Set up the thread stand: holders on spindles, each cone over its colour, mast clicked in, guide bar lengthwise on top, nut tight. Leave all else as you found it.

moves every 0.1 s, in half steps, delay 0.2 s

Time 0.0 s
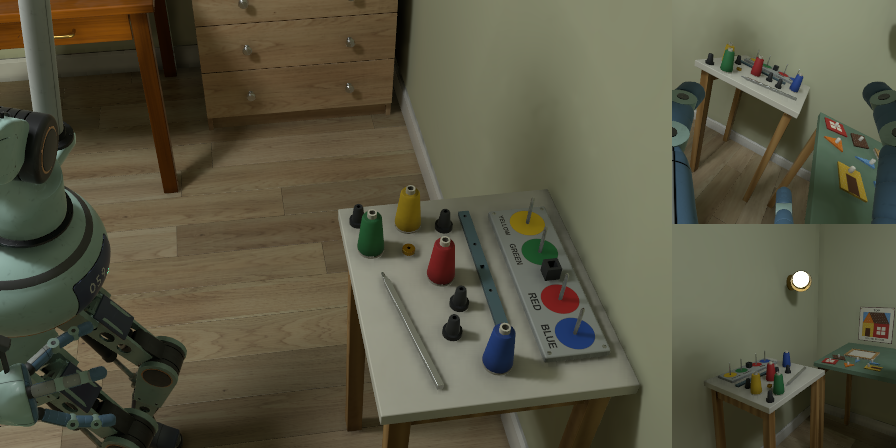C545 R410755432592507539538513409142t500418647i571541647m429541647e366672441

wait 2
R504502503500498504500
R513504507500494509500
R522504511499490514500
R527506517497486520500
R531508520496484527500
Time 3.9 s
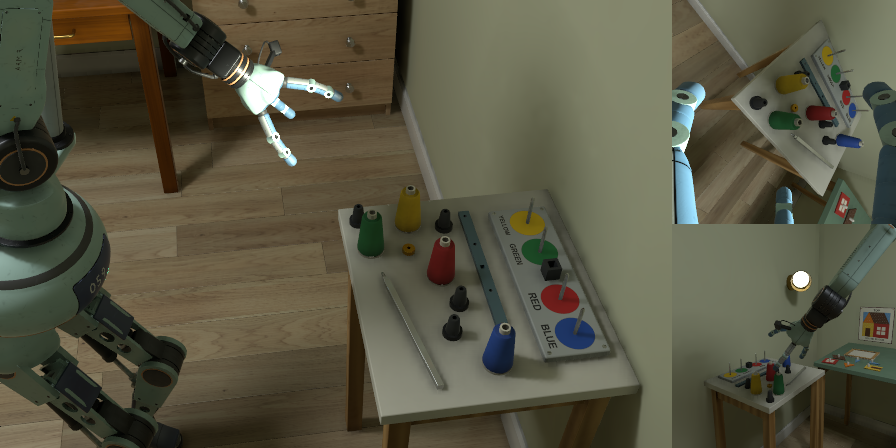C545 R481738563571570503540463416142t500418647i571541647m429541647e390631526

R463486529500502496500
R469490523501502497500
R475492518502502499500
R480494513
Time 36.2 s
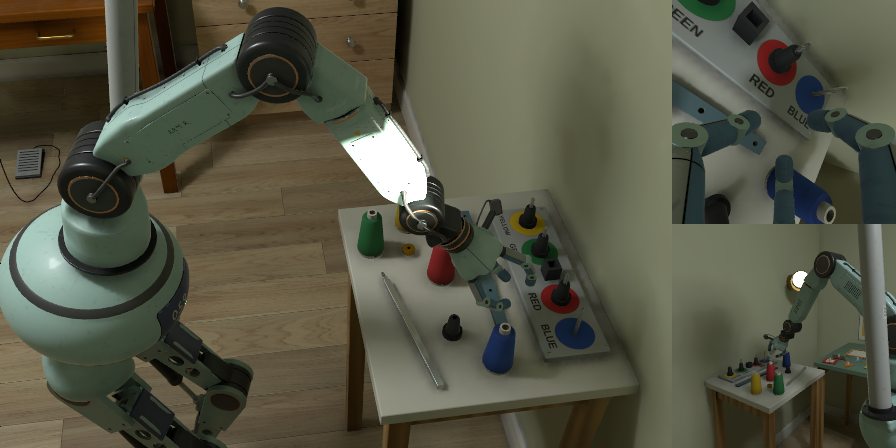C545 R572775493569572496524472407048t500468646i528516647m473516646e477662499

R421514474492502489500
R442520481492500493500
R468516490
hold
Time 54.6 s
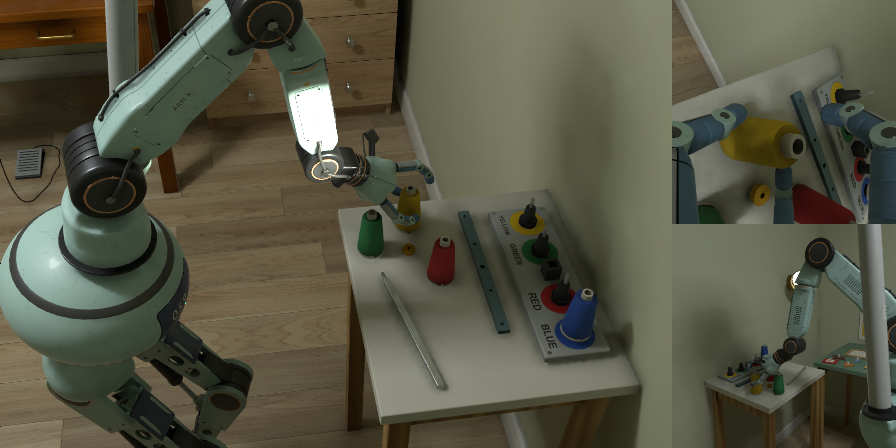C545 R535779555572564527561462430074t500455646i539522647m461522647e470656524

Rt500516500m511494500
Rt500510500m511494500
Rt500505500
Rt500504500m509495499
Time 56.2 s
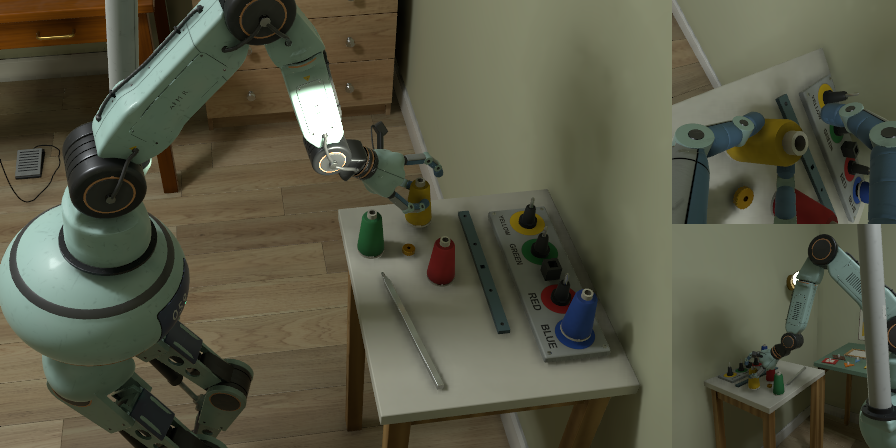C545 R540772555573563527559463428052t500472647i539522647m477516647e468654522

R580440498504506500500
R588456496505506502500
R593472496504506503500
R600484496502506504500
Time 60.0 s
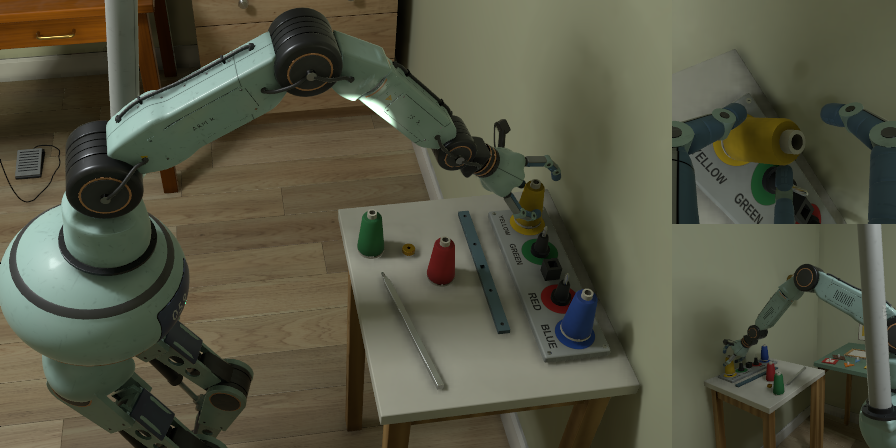C545 R594772553574564522551468420074t500455647i539522647m461523646e485675521

R422464485498510501500
R409472483496512502500
R401484480496514502500
R399496481496514502500
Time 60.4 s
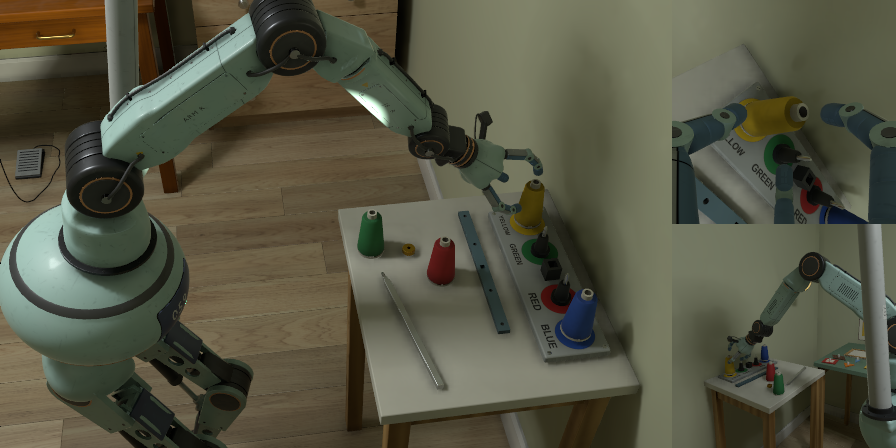C545 R581766551575564516546468417074t500455647i539522647m461523646e479666521

R399502481496514502500
R399502481496512502500
R399502481496512502500
R399502481496514502500
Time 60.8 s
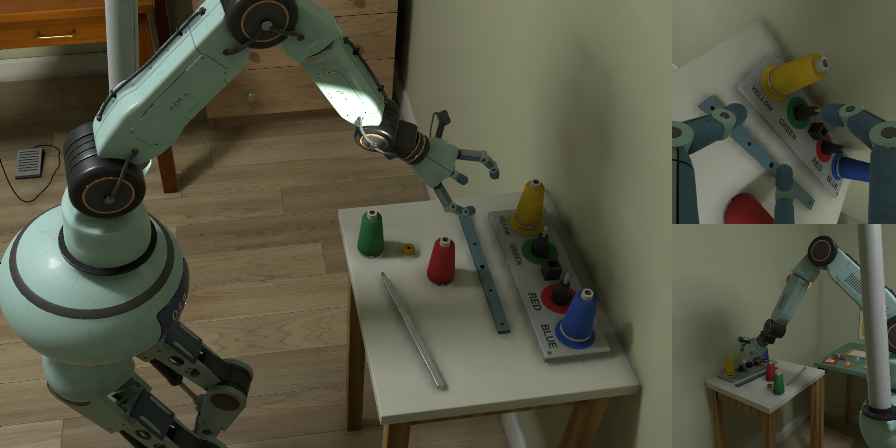C545 R559765546576565507537466414074t500455647i539522647m461523646e469654521

R399502481498514501500
R398502482499514503500
R399502481496514502500
R405502483496512502500
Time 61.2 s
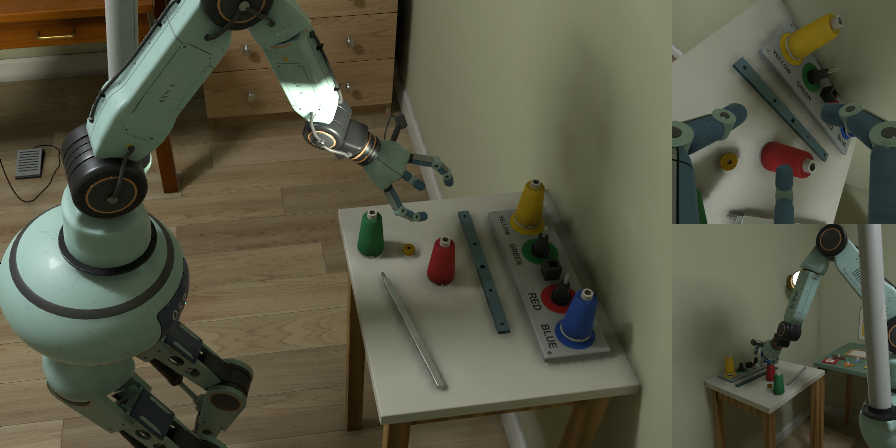C545 R538765542576565499529465411074t500455647i539522647m461523646e460647522

R417502485498510501500
R434502487498510501500
R465502494
R490502498
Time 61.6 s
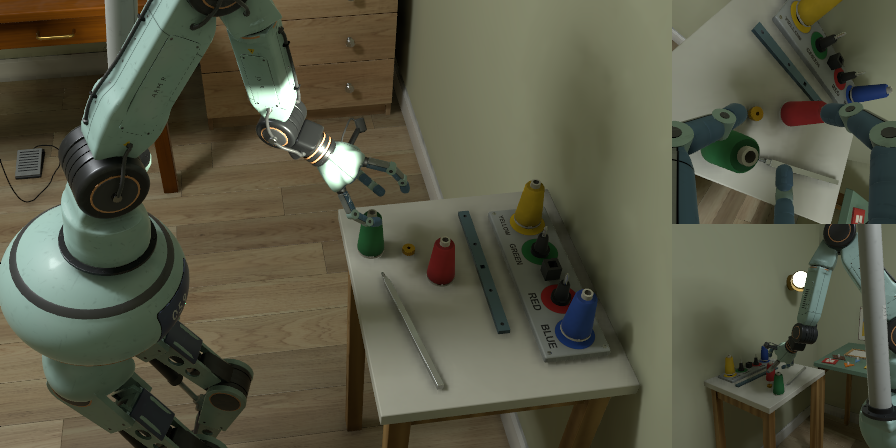C545 R518766538575566492522464409074t500455647i539522647m461523646e453643523

hold
hold
R501520502
R501538502
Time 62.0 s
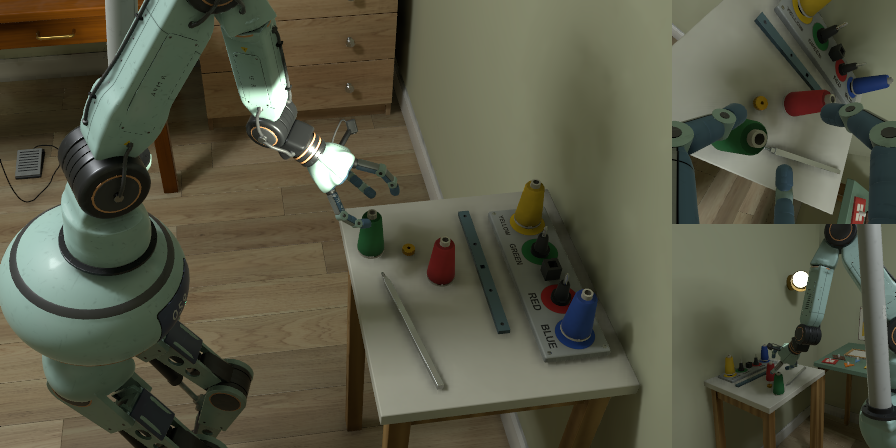C545 R515766537574566490520463409074t500455647i539522647m461523646e452642524

R503546501
R500546500
R499540498
R500534500
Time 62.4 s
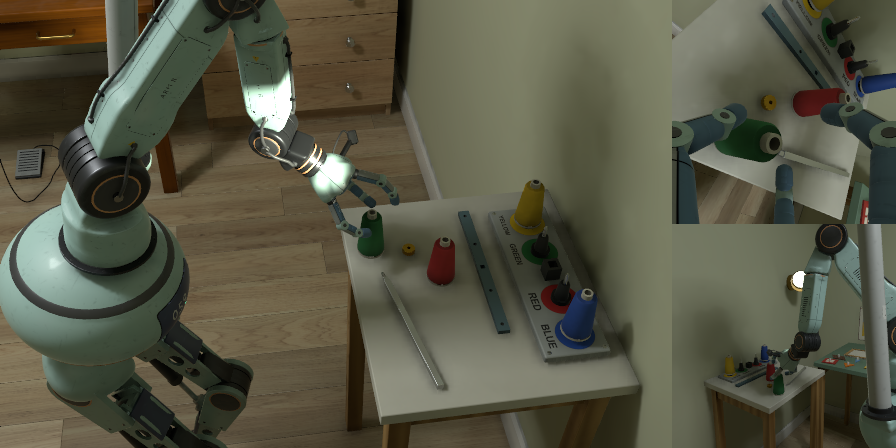C545 R516774538574566490520463409074t500455647i539522647m461523646e458647527

R500520500
hold
hold
hold
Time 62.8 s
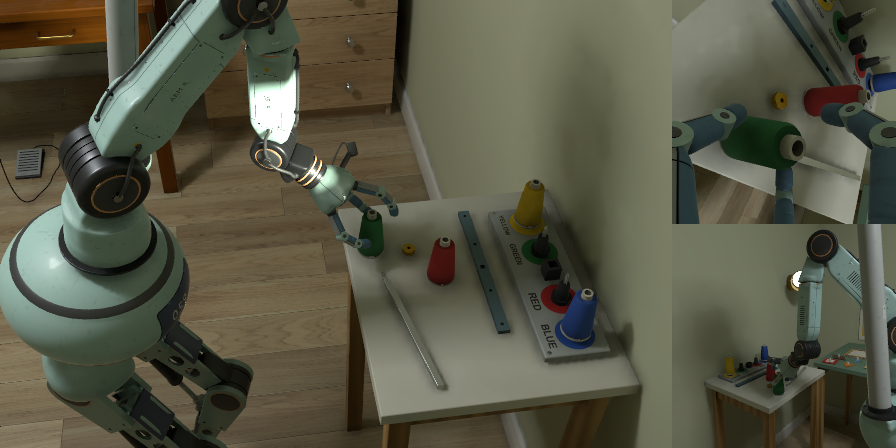C545 R516780538574566490520463409074t500455647i539522647m461523646e464653531

Rt500517500m510494501
hold
Rt500515500m510494500
Rt500508500m510494500
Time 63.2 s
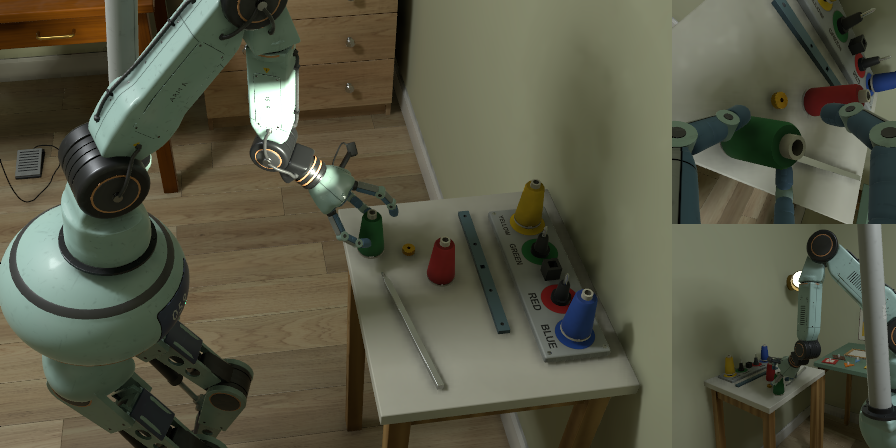C545 R516780538574566490520463409066t500463647i539522647m465521647e464653531

Rt500503500m507496499
Rt500503500m510494499
Rt500504499m513491497
Rt500505498m513489496
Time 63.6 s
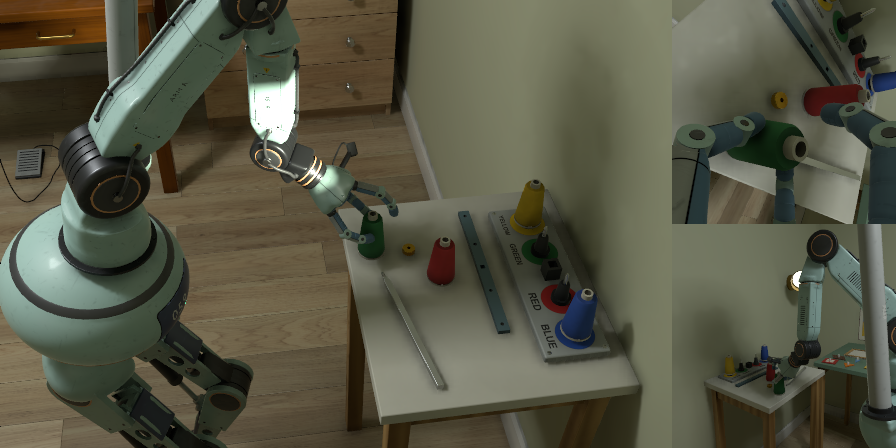C545 R516780538574566490520463409054t500472647i539522647m473517648e464653531

Rt500507497m513487494
Rt500509496m510485494
Rt500512495m507484494
hold
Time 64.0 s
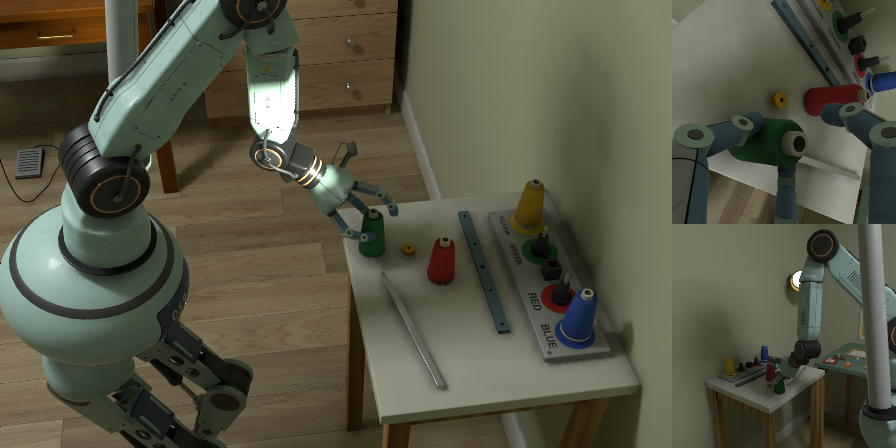C545 R516779538574566490520463409052t500471647i539522647m478516648e464653531

R504496500501500502500
R524476498507500501500
R548454497514500497500
R565436495518498495500
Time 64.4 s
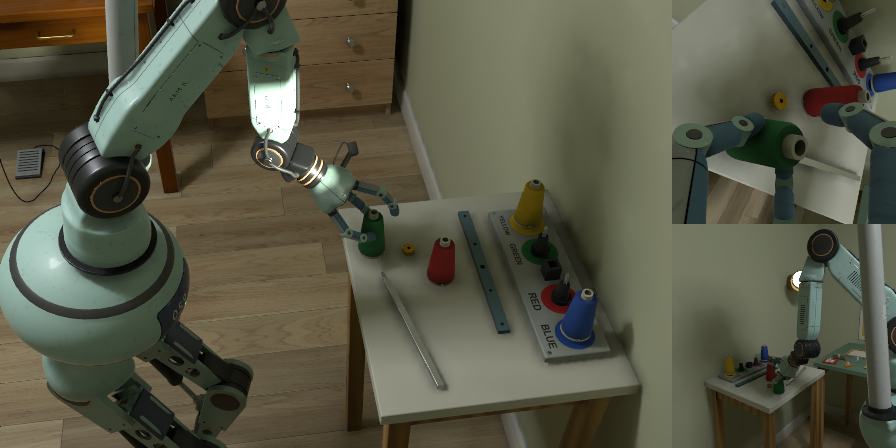C545 R517779538574567491521464409053t500472646i539522647m474515648e463652530

R576428493520496494500
R588430494515496494500
R594440493512494496500
R601456494508492498500
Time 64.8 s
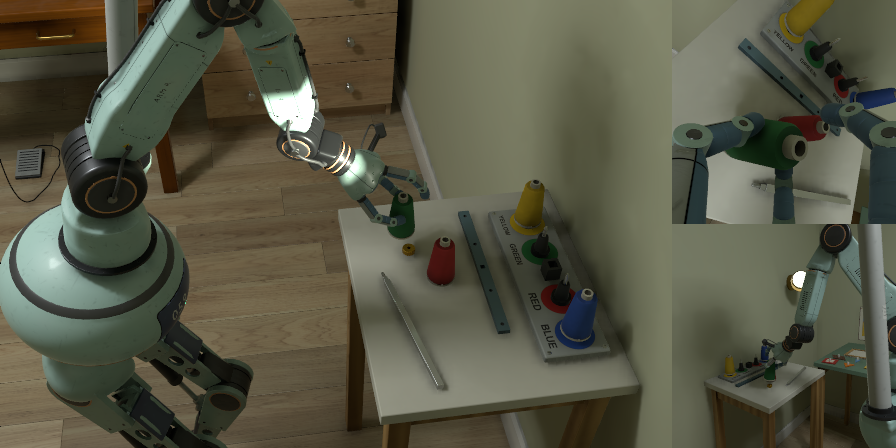C545 R531765537576565500521476405053t500472646i539522647m474515648e457645520

R605472494504490500500
R610486493503488501500
R613494492499488503500
R613498494496488502500
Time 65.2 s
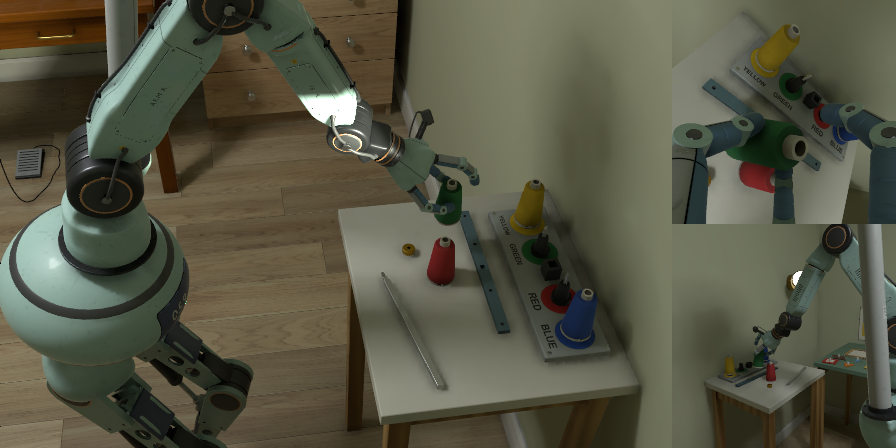C545 R554756536576564508527480406053t500472646i539522647m474515648e458645514

R613500494494488501500
R613500494491488500500
R606500495489488501500
R594500497491490500500
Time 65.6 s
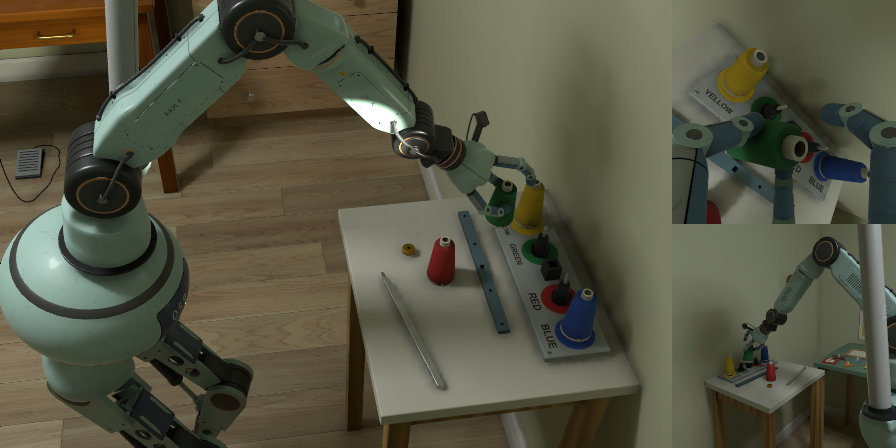C545 R578756534574566513536478409053t500472646i539522647m474515648e469653513

R574500499492492498500
R541500501
hold
hold
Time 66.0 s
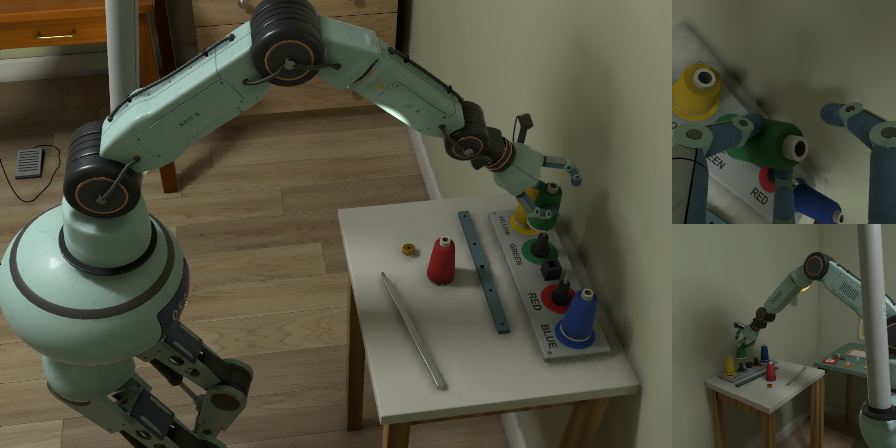C545 R597755533573567513542471414053t500472646i539522647m474515648e479665513

hold
R500512504491492496500
R501524506483484493500
R501538506486488494500
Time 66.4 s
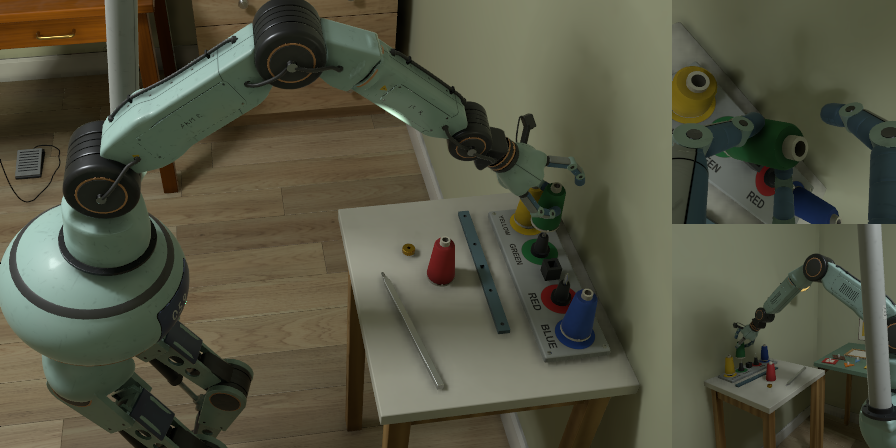C545 R597756533574566513542470414053t500472646i539522647m474515648e480666513

R499548503494494497500
R500550500
R500548500
R500538500
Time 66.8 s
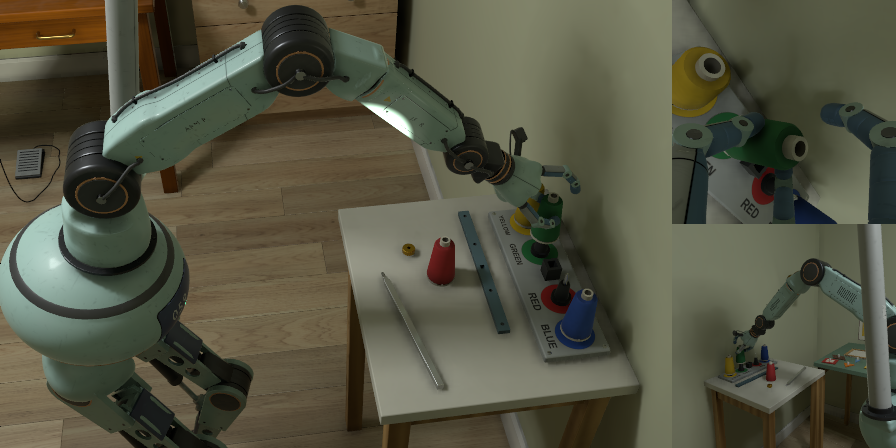C545 R597764534575565513547462420053t500472646i539522647m474515648e483670514

R500528500
R500514500
hold
hold
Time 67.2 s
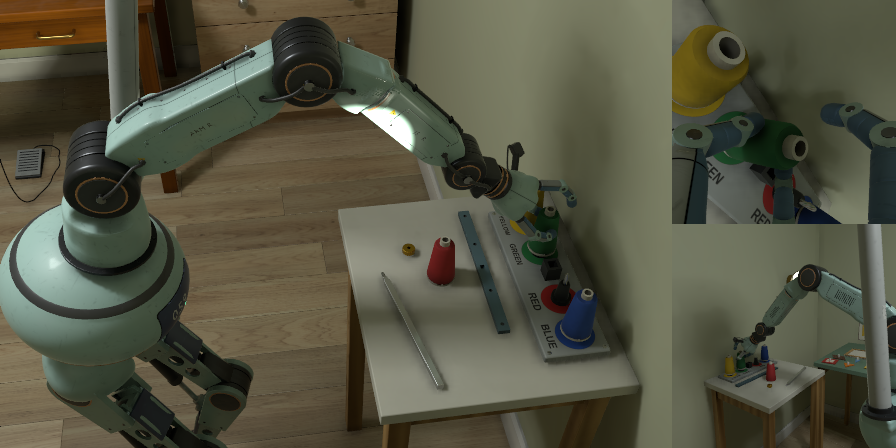C545 R597772534575565513547462420053t500472646i539522647m474515648e486675514

Rt500487500m490506500
Rt500484500m488507501
Rt500484500m488508501
Rt500486499m489507499
Rt500495500m496503499
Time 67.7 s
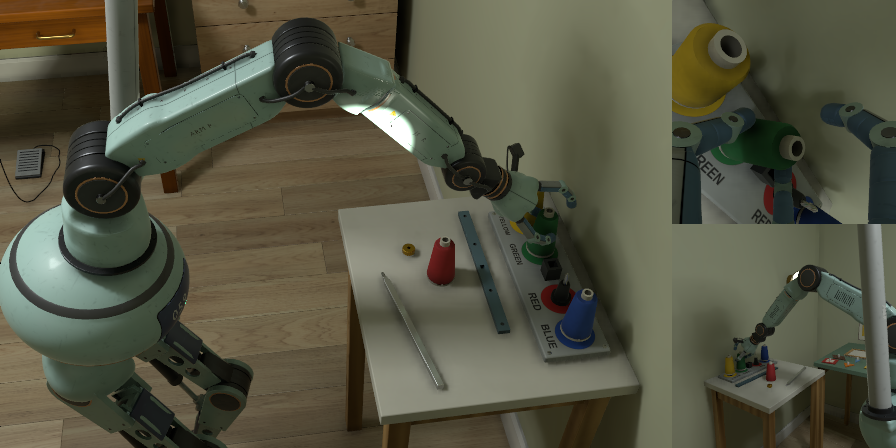C545 R597772534575565513547462420067t500460646i539522647m466519648e486675514

Rt500500501
Rt500503501m501500499
hold
hold
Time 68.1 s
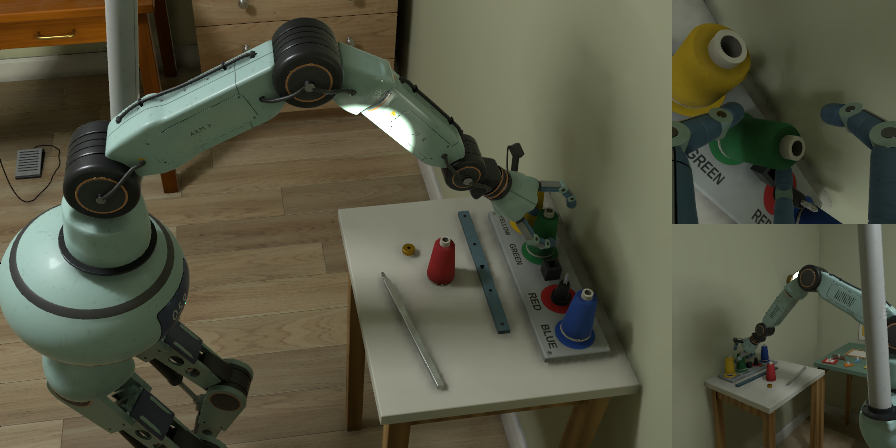C545 R597772534575565513547462420076t500453647i539522647m460523648e486675514

Rt500501500
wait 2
R471482493500502500500
R441466484
R415462477500504500500
R402474473500506500500
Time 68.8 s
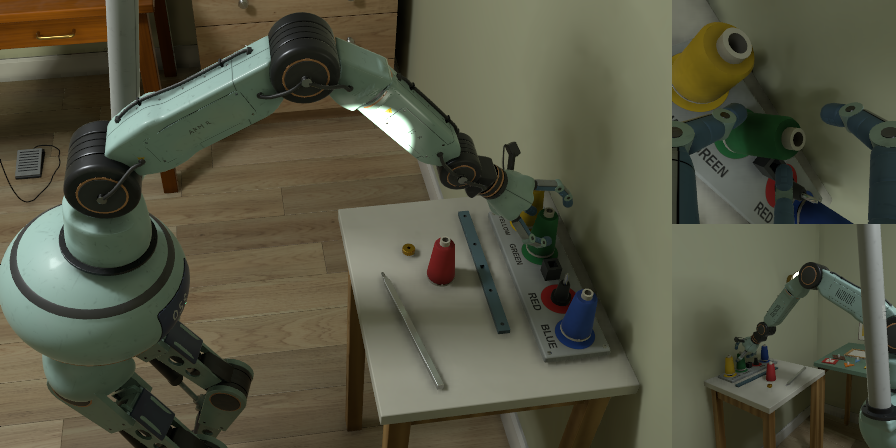C545 R594770533575565513546462420074t500455647i539522647m461523647e484673514

R396488472500506500500
R394496471502504499500
R393500469502504499500
R395502470500506500500
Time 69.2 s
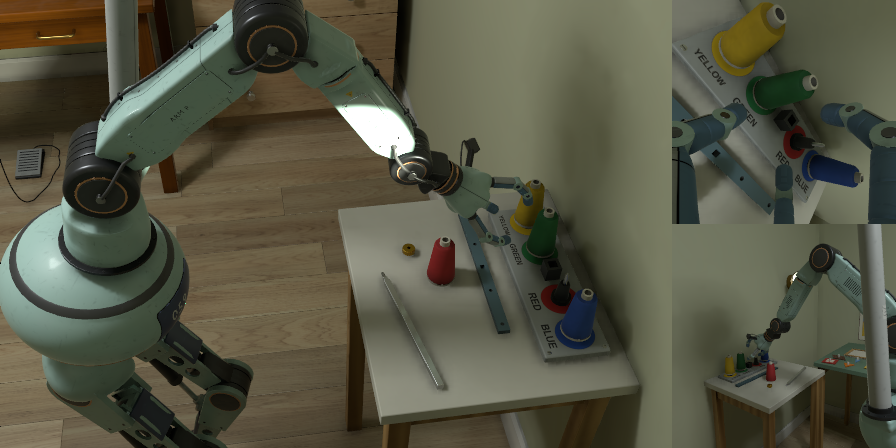C545 R572765527576564510543462418074t500455647i539522647m461523647e474658511

R408504477
R430502483500504500500
R460502489
R488502495
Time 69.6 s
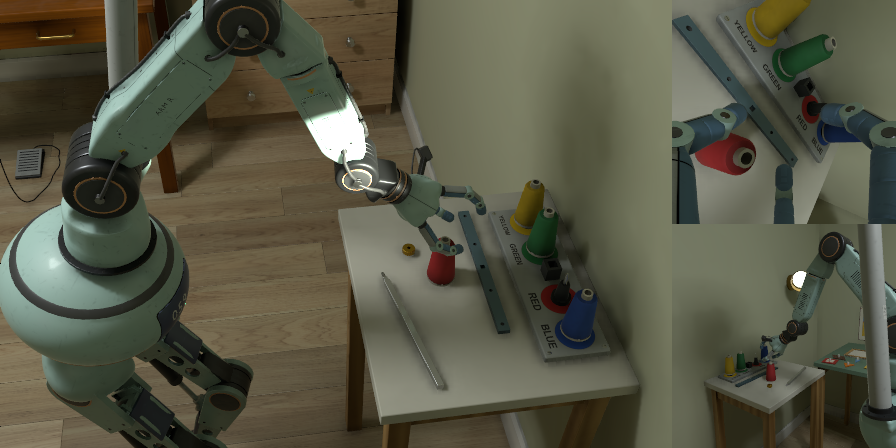C545 R551765521577563508540462417074t500455647i539522647m461523647e465649509

hold
hold
R500520500
R500540500
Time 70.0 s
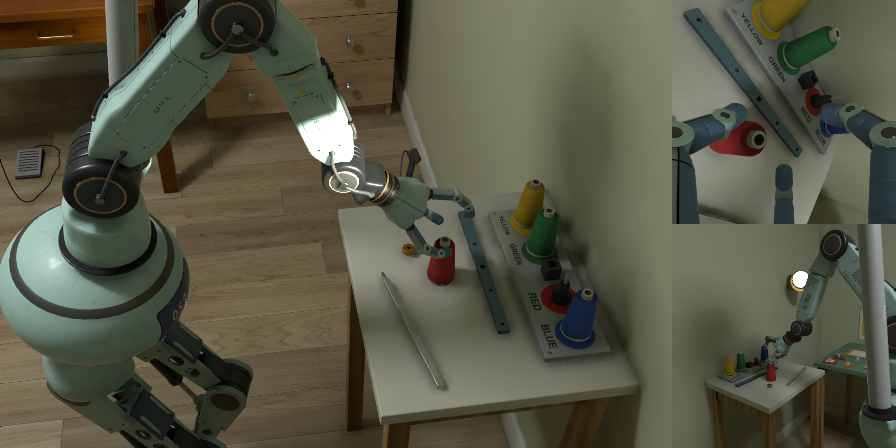C545 R548765520577563507539462416074t500455647i539522647m461523647e463648508

R503548501
R503546501
R502542499
R499534498
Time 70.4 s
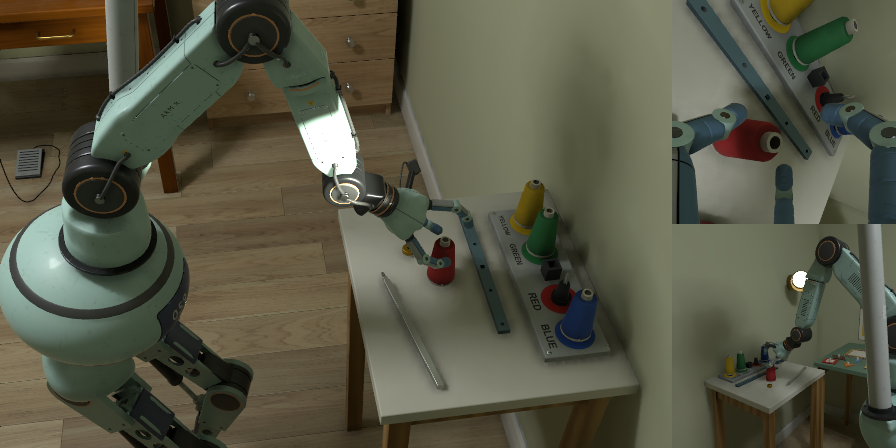C545 R549773520577563507539462416074t500455647i539522647m461523647e468652509

R500520500
R500506500
hold
hold
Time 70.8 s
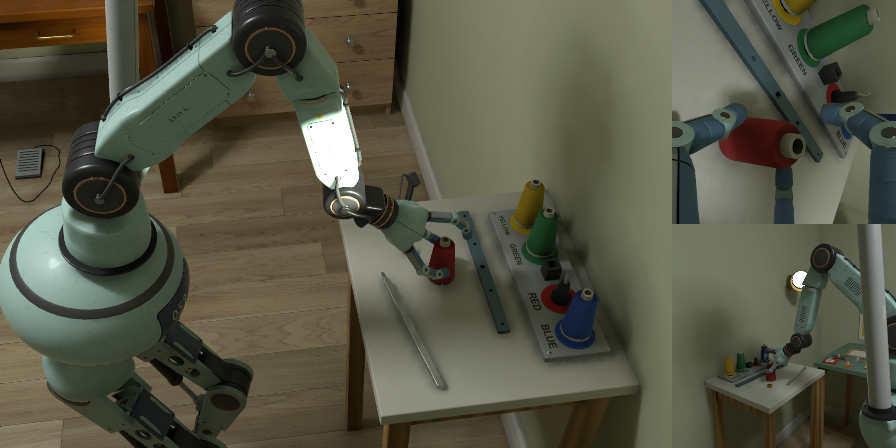C545 R549779520577563507539462416074t500455647i539522647m461523647e474658509

Rt500517500m511494500
hold
Rt500515500m511494500
Rt500508499m510494500
Rt500504500
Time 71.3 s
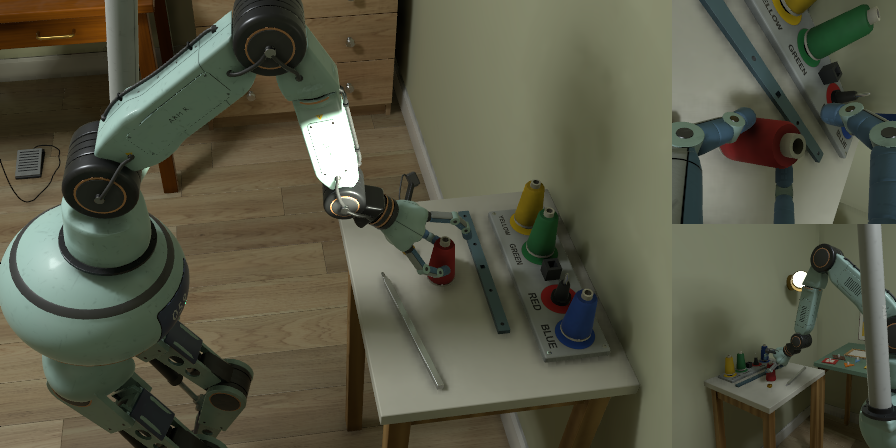C545 R549779520577563507539462416061t500467647i539522647m468519647e474658509

Rt500504499m509494499
Rt500505499m512491497
Rt500506497m513489495
Rt500507497m513487494
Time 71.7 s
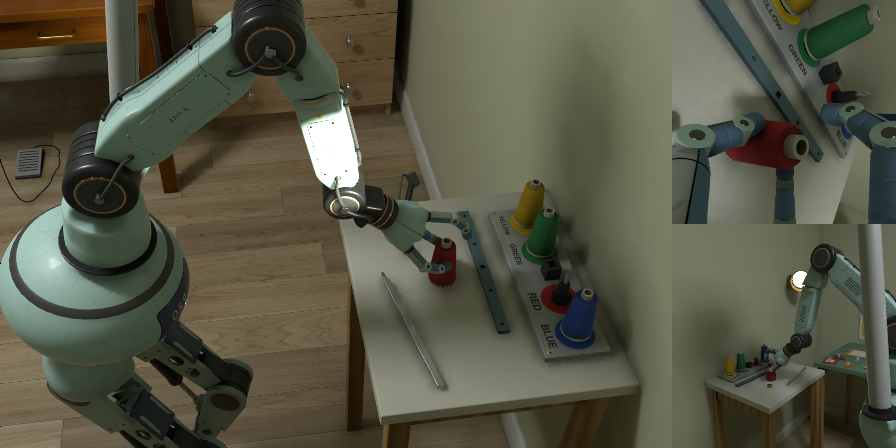C545 R549779520577563507539462416053t500472647i539522647m474517648e474658509

Rt500509496m511485494
Rt500511495m509484494
hold
R502496499
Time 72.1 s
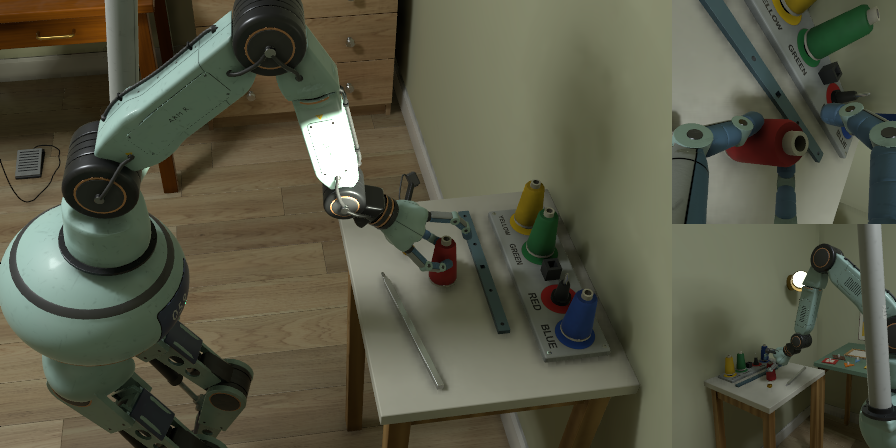C545 R549779520577563507539462416052t500471647i539522647m477516648e474658509

R520472494
R539444488504504498500
R554424482505506497500
R564418479505506497500
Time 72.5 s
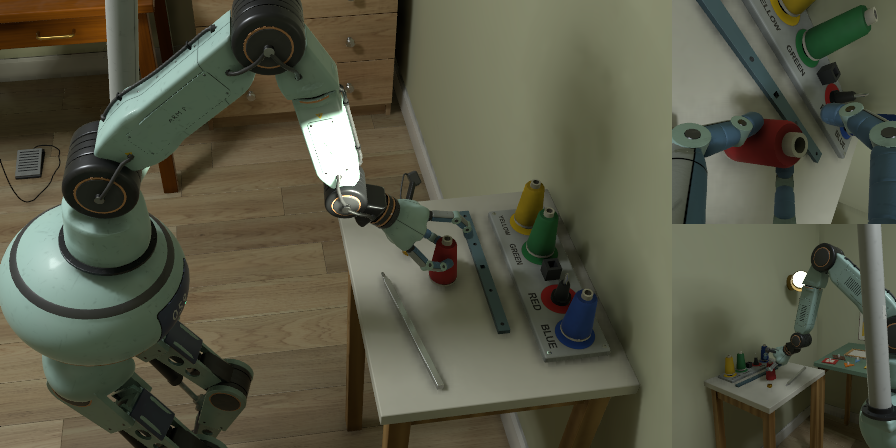C545 R550777520577563507539462416052t500471646i539522647m476515648e472657509

R580426475504508498500
R590444472503508501500
R601462469503508501500
R605482467503508501500
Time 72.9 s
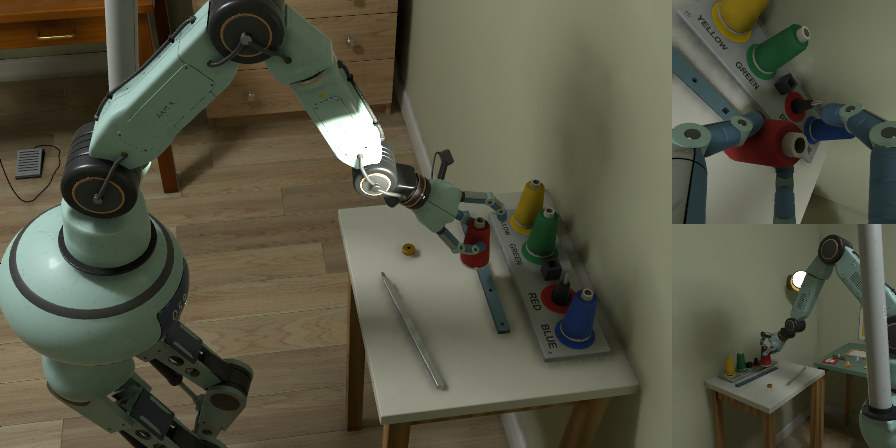C545 R564761515578562506535464413052t500471646i539522647m476515648e467651506

R606494466504510503500
R603498468504508503500
R591498472503506501500
R571500476502506499500
